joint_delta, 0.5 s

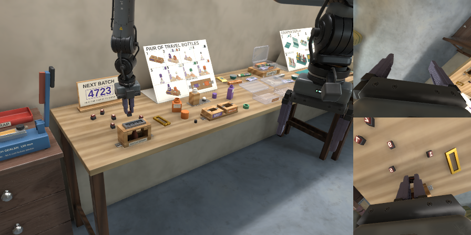R joints 1 87 -94 89 -3 -2 57, -5 -609 90, -10 -1 -99, -55 83 4, 14. L joints 93 -3 -111 80 -69 7 -29, 459 -60 328, 0 -1 -100, -38 -93 0, 94. Torso joints 642. Base. Camera 990 -262 620, -87 -12 -47, -17 98 5

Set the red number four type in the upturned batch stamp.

R487547504623578384045486 B500500500
